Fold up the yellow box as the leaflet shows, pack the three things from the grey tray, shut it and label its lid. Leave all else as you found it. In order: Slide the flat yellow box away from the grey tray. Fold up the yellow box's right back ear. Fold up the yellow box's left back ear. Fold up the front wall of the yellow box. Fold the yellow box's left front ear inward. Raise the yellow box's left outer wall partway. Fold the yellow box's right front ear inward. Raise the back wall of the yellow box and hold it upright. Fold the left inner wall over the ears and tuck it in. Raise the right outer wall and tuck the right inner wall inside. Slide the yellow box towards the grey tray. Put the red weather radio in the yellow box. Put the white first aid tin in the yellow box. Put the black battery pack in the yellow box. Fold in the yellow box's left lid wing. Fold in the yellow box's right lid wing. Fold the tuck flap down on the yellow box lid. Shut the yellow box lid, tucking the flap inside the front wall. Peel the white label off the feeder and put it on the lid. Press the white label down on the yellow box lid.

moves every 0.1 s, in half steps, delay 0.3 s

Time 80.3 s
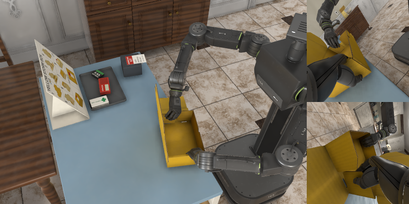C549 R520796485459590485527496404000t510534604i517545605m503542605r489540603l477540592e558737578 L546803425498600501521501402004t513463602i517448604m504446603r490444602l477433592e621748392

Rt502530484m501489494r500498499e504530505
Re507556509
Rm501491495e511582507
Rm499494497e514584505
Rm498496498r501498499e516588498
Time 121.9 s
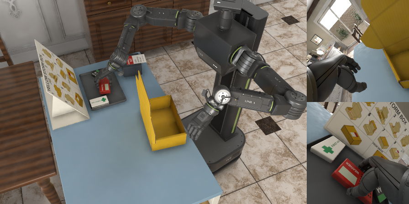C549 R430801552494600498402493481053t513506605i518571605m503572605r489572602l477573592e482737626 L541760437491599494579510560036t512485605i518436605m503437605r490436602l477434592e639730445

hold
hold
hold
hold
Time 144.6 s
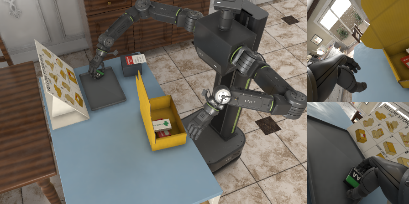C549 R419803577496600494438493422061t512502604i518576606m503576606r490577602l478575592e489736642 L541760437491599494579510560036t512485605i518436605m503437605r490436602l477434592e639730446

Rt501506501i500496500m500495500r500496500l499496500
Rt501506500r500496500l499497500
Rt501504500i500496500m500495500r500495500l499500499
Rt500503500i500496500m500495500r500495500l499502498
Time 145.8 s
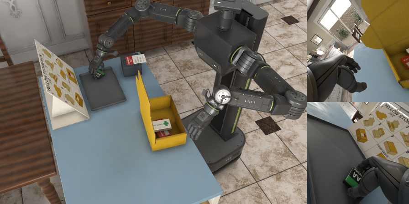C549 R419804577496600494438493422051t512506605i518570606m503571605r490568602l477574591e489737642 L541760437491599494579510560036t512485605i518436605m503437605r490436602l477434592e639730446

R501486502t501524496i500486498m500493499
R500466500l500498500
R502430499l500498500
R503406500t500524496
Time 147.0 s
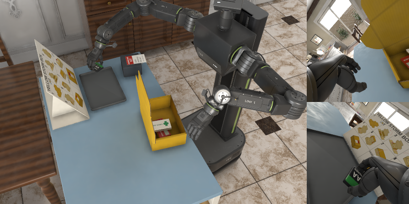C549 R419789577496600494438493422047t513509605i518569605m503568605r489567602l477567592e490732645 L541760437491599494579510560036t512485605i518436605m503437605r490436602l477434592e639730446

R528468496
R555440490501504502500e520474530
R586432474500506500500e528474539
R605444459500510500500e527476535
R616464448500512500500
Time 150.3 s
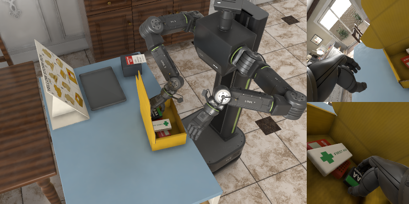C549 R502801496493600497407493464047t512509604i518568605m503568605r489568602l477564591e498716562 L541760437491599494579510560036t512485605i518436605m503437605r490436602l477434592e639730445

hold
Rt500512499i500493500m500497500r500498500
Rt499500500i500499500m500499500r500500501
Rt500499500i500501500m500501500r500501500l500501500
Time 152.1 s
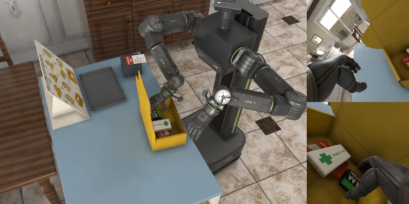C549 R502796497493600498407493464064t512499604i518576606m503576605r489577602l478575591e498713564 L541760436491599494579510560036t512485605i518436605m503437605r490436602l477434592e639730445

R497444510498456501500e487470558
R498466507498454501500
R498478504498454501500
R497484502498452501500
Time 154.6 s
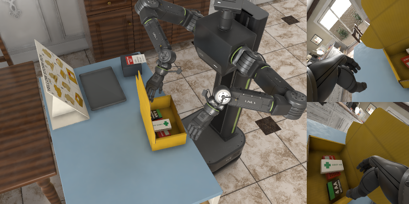C549 R502770499494600493440491421061t512502605i518576606m503576605r489577602l478576591e493699587 L541760436491599494579510560036t512485605i518436605m503437605r490436602l477434592e639730445

B482548470
B480554466
B478559463
B477563461
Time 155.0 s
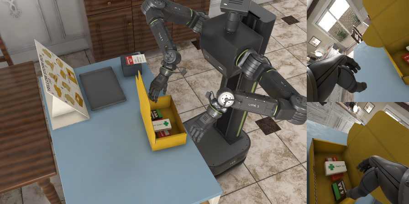C549 R508770497494600493436491424061t512502605i518576606m503576605r489577602l478576591e504699585 L544760433491599494582510556036t512485605i518436605m503437605r490436602l477434592e642730436

B476564460
B476563460
B478560462
B480556465
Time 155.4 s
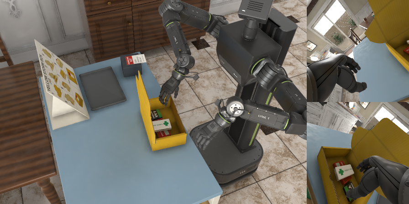C549 R521770491493600494428491431061t512502605i518576606m503576605r489577602l478576591e526699579 L550760423491599496588510547036t512485605i518436605m503437605r490436602l477434592e648730417

B482549469
B484541474
B487531480
B491521486
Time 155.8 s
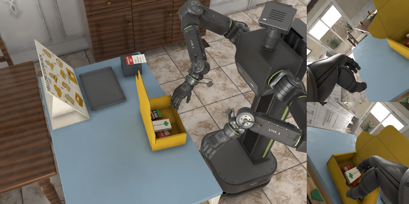C549 R534770483493600495421491439061t512502605i518576606m503576605r489577602l478576591e548699570 L555760412490599497592511537036t512485605i518436605m503437605r490436602l477434592e651730395

B496511493
hold
hold
hold
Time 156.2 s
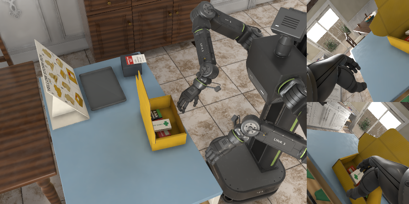C549 R540770479492600495418491444061t512502605i518576606m503576605r489577602l478576591e560699565 L557760406490599498594511531036t512485605i518436605m503437605r490436602l477434592e652729384

hold
hold
hold
hold
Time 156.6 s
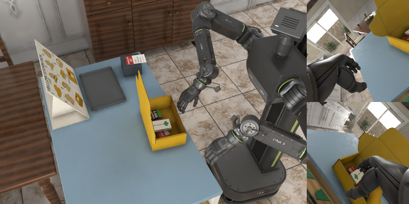C549 R540771479493600495417491444061t512502605i518576606m503576605r489577602l478576591e560699564 L557760407490599497595510531036t512485605i518436605m503437605r490436602l477434592e652730383

hold
hold
hold
R481502505502486499500t500501500m500499500r500498500l499499500 L465500517500510497500
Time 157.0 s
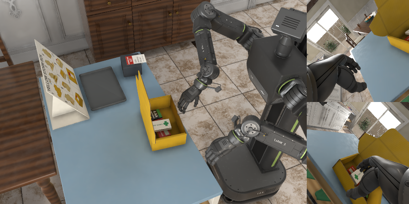C549 R540770478492600495417491444061t512502605i518576606m503576605r489577602l478576591e560699564 L557760406490599497595510531036t512485605i518436605m503437605r490436602l477434592e652730383

R459506509502470499500t500507500i500495500m500493500r500493500l499493500 L424502533501520494500
R441510512503460498500t500512500i500489500m500488500r500488500l499491500 L393504545499526493500
R435512515500456497500t500511500m500489500r500493500l500495499 L382506551501528492500
R437512513502456499500t500504500i500496500m500495500r500495500l500498499 L385504551499530493500
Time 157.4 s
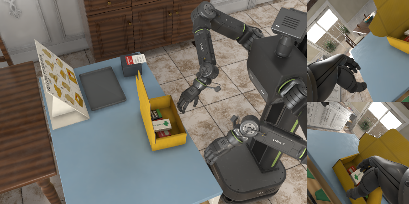C549 R539771478493600496420492441060t512503605i518576606m503576605r489576602l477574592e560699564 L554760407490600498595510528036t512485605i518436605m503437605r490436602l477434592e651729383

R439510512502454499500t500503500i500497500m500498500r500497500l500499500 L388502548499530493500e383474542
R439510512502456499500t500506499i500495499m500497499 L388502548499530493500e385476551
R437514511502456499500t500501500i500498500m500499500 L391504546501528494500
R437522511502456499500t500506499i500496499m500498499 L421502536500520497500
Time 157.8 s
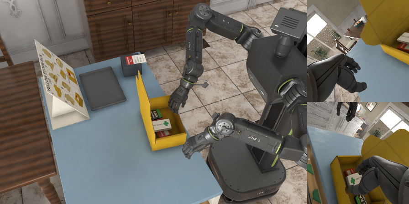C549 R528773480496600496437494422040t513513605i518566606m503565606r489566602l477567591e558704570 L535762415496600499599504512036t512485605i518436605m503437605r490436602l477434592e632723386

R439534512502456499500t500498500i500501500m500501500
R453558511500462500500e477588490
R468580507500472500500
R484568505498484501500
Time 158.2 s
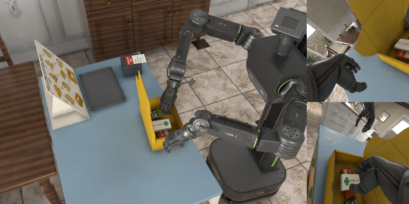C549 R517776481498600497459496409032t513518604i518562605m503563605r489564602l477566592e555713572 L518763421501600500600499497036t512485605i518436605m503437605r490436602l477434592e614720395

hold
hold
hold
hold
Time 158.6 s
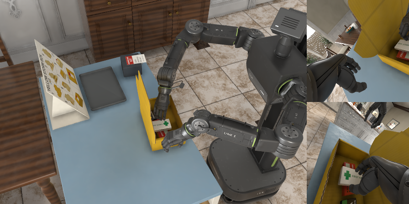C549 R511787482500600497474497404036t512515604i518563605m503564605r489564602l477566592e552727570 L518762421500600500600500497036t512485605i518436605m503437605r490436602l477434592e612720395

hold
hold
hold
R503498500
hold
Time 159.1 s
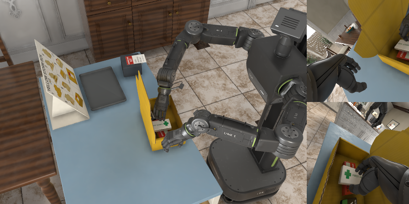C549 R511788482499600496474496403036t512515604i518563605m503564605r489564602l477566592e551728570 L518762421500600500600500497036t512485605i518436605m503437605r490436602l477434592e612720395

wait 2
R501522502 L468500502499496493500
R502544503501498502500 L437500501500494487500
R501558504 L411502503499492483500
R500554503 L410504511498492484500
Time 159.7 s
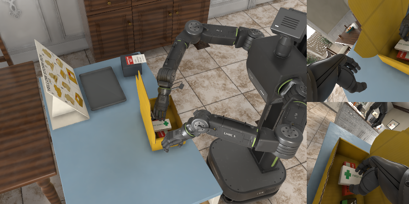C549 R511788482499600496474496403036t512515604i518563605m503564605r489564602l477566592e551728570 L518762421500600500600500497036t512485605i518436605m503437605r490436602l477434592e612720395

R501534502500500500500 L439504545500494490500
L476504577e460492549
L520506575507498499500
Ri500501501m501501501 L552508558514498502500
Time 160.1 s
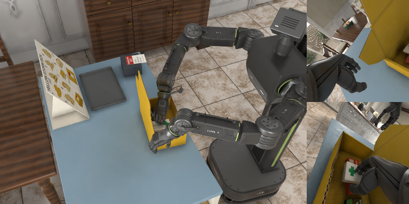C549 R511795482498600496475495403035t512515604i518562605m503563604r489564602l477566592e551732569 L504763422510600500600490501036t512485604i518436605m503437605r490436602l477434592e599721406

L572508548525496506500
Ri500502502m501501502 L574508557530498512500
L557506577527498522500i500502500
L534506593519500531500e530502474
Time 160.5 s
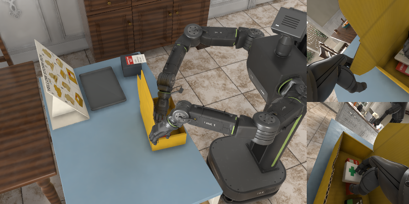C549 R511795482498600494475494403035t512515604i518563604m503563604r489564602l477566592e551733570 L507764433510599505599490502037t512485605i518435605m503437605r490436602l477434592e596719409

Rm500503501 L507508601504498535500i501504500
Ri500505501m500503501 L487512598491494535500i501504500
Rm500504501 L474510578484488528500i502504500
Ri500505501 L468508557482486519500
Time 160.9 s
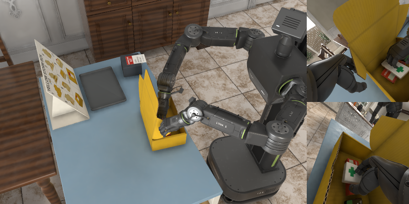C549 R511795482498600494475494403034t512515604i518561605m504562605r489564602l477566592e551733570 L516765446495598518600504504037t512485604i517434605m503437605r490436602l477434592e605721400

L465508540483484513500
L463508534483482511500
Ri500504501 L450510531481476512500i500499500
L435510527483474513500i500498500
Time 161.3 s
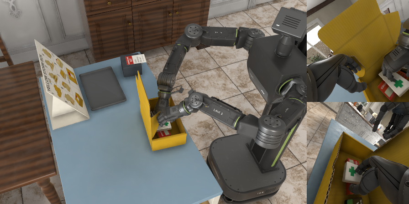C549 R511795482498600494475494403036t512515604i517563605m504564605r489564602l477566592e551733570 L512767458480597509598520509035t512485604i518439605m503437605r490436602l477434592e600720405

Ri501505501 L427508513485478517500e450510566
L430506498489488516500i500498500m500499500e467508549
Rm499502502 L451504490494496512500e482506526
Lm500497500e491504512
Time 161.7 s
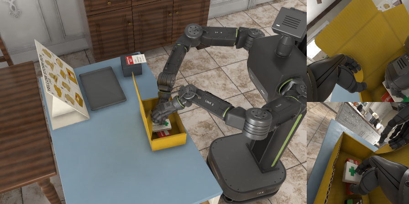C549 R511795482498600494475494403036t512515604i517563605m504564605r489564602l477566592e551733570 L503768463473596496594527520035t512485604i518438605m503437605r490436602l477434592e591720415

hold
Lm500496501
Lm500495501
Lm500494501
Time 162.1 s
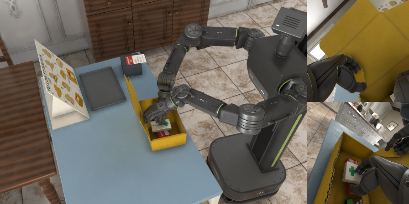C549 R511795482498600494475494403036t512515604i517563605m504564605r489564602l477566592e551733570 L495769462467594492592534521035t512485604i518437605m503439605r490436602l477434592e587721421

hold
Lm500494501
Lm500494501
Rm499501501
Ri501505501 L521496491501504494500
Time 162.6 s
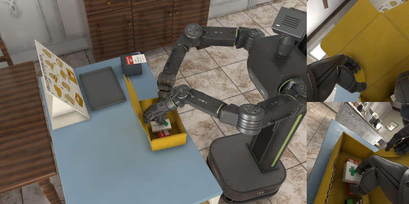C549 R511795482498600494475494403036t512515604i517563605m503564605r489564602l477566592e551733570 L495769462467594492591534521035t512485604i518437605m503438605r490436602l477434592e587721421

L562488482503512488500
Rm499501502 L598480467504520479500
L618476449503526478500
R502500503 L613476437503530478500m500499500e597476407
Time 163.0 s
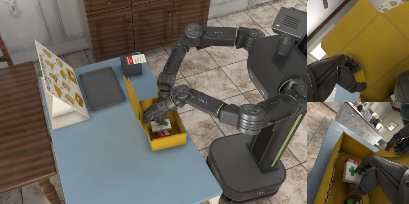C549 R511795482498600494475494403036t512515604i517563605m503564605r489564602l477566592e551733570 L496768462467594492592534521036t512485604i518437605m503436605r490436602l477434592e587721420

R502460506506502498500e503466500 L603482430501536479500m500502500
R502422522504506499500e507444519 L588490434500542480500m500504499
R503394546502514499500i500498499m500499499e515428546 L576494444499546486500
R507400578498520501500i499496499e525432574 L562498462499548488500
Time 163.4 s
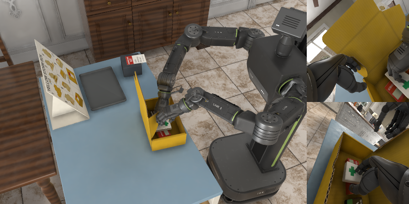C549 R511795482498600495475494403037t512515604i518564606m503564606r489564602l477566592e551733570 L514765455476597497597524509038t512485604i518437605m503432606r490436602l477434592e600717406

R506418602497528500500m501499498e534442593 L545504483497548490500
R501438616497534500500e540452598 L525510503497548490500
R494450623497538500500i500499500e547458597 L512512521497548490500
R488460625497540502500 L499514538498548491500
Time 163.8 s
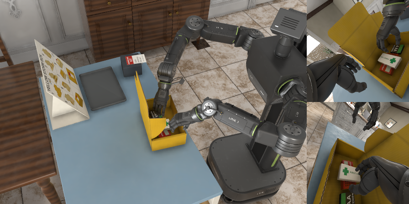C549 R511781488498600496469496405037t512515604i518565606m503564606r489564602l477566592e553723577 L527764445485599502598515484036t512485604i518437605m503436605r490436602l477434592e616717394

R484464623497542502500 L490516556497548492500
R481468619497544502500 L473520574497548492500
R473472612498546501500 L459528590495548494500
R463476602500546500500e533492543 L445542598496544495500
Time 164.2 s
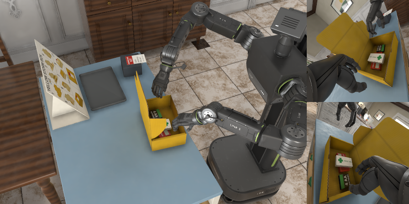C549 R510772508496600494450493414036t512515604i518564605m503564605r489564602l477566592e561715594 L530766448492600503590509457036t512485604i518437605m503436605r490436602l477434592e616719394

R453478592500546497500 L435556599499536498500
R438476573505544494500e499498498 L438574586500524500500
R421476548510542487500 L447594566500514500500
R427478526510534487500 L466590541
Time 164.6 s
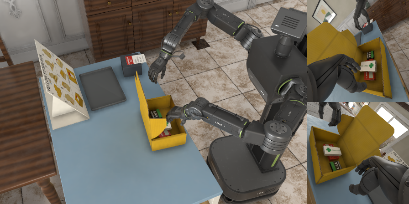C549 R505767527493600494429491430036t512515604i518564605m503564605r489564602l477566592e569713606 L524770461497600502575504434036t512485604i518437605m503436605r490436602l477434592e603722402

R453484508 L482560519500504503500
Le491510512
L503504500500500503500
hold
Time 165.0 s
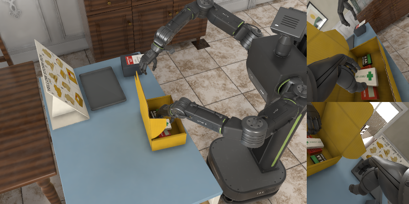C549 R493763538499600498414498449036t512515604i518564605m503564605r489564602l477566592e567712603 L514785474499600502566502425036t512485604i518437605m503436605r490436602l477434592e590731414

R502498499
R495500496502502499500 L500504497
R469502483504504495500 L502524496
R444504470506506488500 L505544496
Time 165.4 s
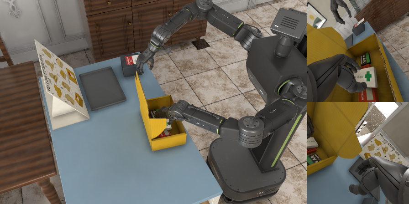C549 R491762538500600500412500452036t512515604i518564605m503564605r489564602l477566592e566712601 L513788475498600502566503425036t512485604i518437605m503436605r490436602l477434592e589732415

R423504459507508487500 L505554496
R421506450507508487500 L502550496
R460506432505506491500e461510394 L502532499
R507504421502504496500e482492431 L504520499500500500500i499499500
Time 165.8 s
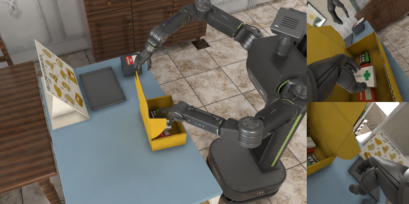C549 R486762536503600501411503454036t512515604i518564605m503564605r489564602l477566592e563713596 L513791475498600502566503425036t512485604i518437605m503436605r490436602l477434592e589734415

R550504441495502496500
R575504472486502495500 Lm500499501
R587506488474502495500 Li499499501
R591504480467502500500 Li499499501
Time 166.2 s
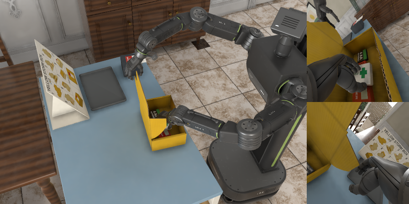C549 R478763526510599504410511457036t512515604i518564605m503564605r489564602l477566592e555714578 L513795475497600503566505425036t512485604i518437605m503437604r490436602l477434592e589736415

R587506455466502509500
R576508431470500520500e520484533 Lt501499500i500497502m500499502
R554512413482502529500i501497499
R533514409494506535500
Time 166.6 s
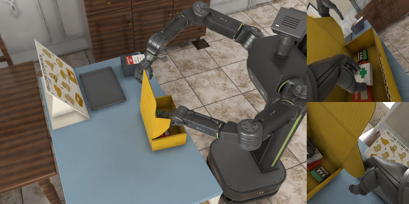C549 R491764521511599493410507458037t512515604i517566606m503564605r489564602l477566592e559712589 L513795475496600504566505425036t512486604i518438604m503437604r490436602l477434592e589737415

R510512419503512530500i502498500 Lt502498500i500496501m500498501
R497510434507514525500 Li500495501
R487506447507516519500
R480506455509518518500
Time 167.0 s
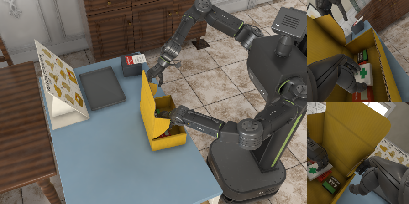C549 R501766509496598481409488460036t512515604i517563605m503564605r489564602l477566592e561709590 L513795475496600504566506425035t512486604i517438606m503437605r490436602l477434592e589737415

R468508452511524517500i500501500e481500416 Lm501498501
R454510450512528519500e481506403 Li500495500
R441510460507522519500i500502500e484514417
R438508472502512519500 Lm500499501
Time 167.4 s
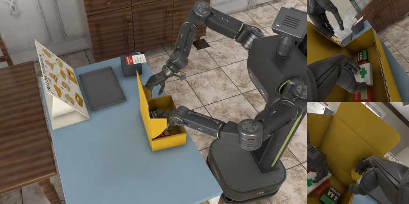C549 R500767499481597485408478467035t512515604i518561605m503564605r489564602l477566592e558708580 L513795474496600504566506425035t513485604i517437606m503436605r490436602l477434592e589737415

R453506488500504513500m500501501
Ri499500500m500502501 Lt501500500
Rm500503501
Rm500504501
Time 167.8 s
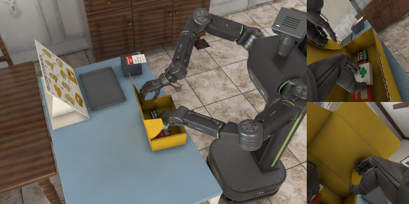C549 R491769492470595493407469478035t512515604i518563605m503562604r489564602l477566592e555710566 L513795474496600504566506425036t513484604i518436605m504435605r490436602l477434592e589737415

R497500502m500505501
Rm500506501
Lm500500502
Rm500506501
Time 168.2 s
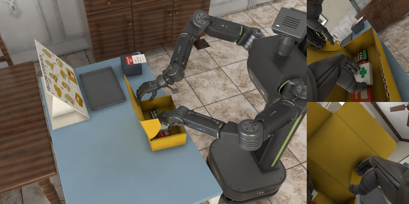C549 R488769491467594492408466478035t512515604i517563605m504561605r489564602l477566592e555711565 L513795474496600504566506425036t513484604i518436605m504436605r490436602l477434592e589737415

Rm500506501 Lt501501501
R498500501500500500500
Rm499506501 Li500495501
Lt501500500m500500502
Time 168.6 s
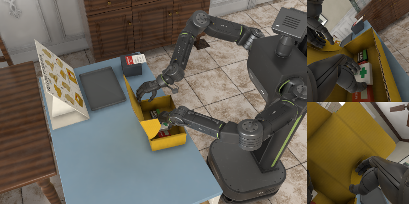C549 R488769491467594492408466478035t512515604i517563605m504562605r489564602l477566592e555711565 L513795474496600504566506425036t513485604i518437605m504436605r490436602l477434592e589737415

R514496515502496496500t500502500i500499500m500501500r500496500l500496500 Lt501506500i500490501m499494502r500494500l500495500
R546488540503488488500t501509499i500496500m500497499 Lt501513499i500482500m499487501r500489500l500490500
R571480569505480481500t502520496i500490498m500493498e528462592 Lt501514499i500479499m499484501r500489500
R580476590506476478500t503530490i500484496m500490497e540458613 L501520502t499508499i500478498m499483500
R575466594505476481500t502526490i500485496m500491498e548460612 L502498503t499502500i500485497m500487500l500498499
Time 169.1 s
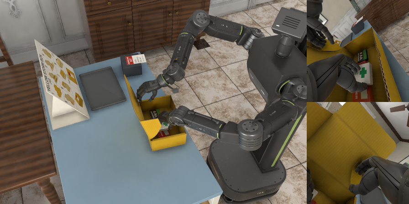C549 R490768492468594492408467477035t513516604i517563605m503564606r489562602l477564592e555711565 L513795474496600504566506425040t513488605i518436606m504435605r490433602l477431592e589737415

R568446584503478488500t498486504i500507503m500503502e550476610 L504456499t499499500i500503500m500487501
R558422552500482497500i500511503e545484587 L516420488499504498500i500510501m500487502
R548398513498488507500m500506502 L534396471503506500500m500500501
R539386475496494511500 L554404448506512505500m500507500
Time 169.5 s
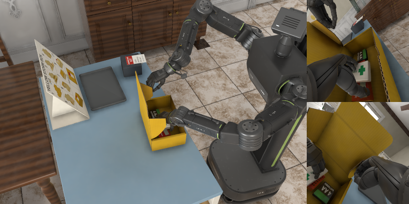C549 R502764506478597492409477464000t515542597i517549603m503553603r489560602l477562592e561704582 L513795474497600504566505425068t513498604i518413604m503423605r490424602l477425592e589737414

R525384448495498514500 L567426426511516507500i500502500m500508499
R510390431494500515500e506454452 L566452406516522511500m500505499e583516421
R497396424494500515500 L558472392521524511500m500502500e586534426
R482406418494500515500 L543488389527526515500e579548439
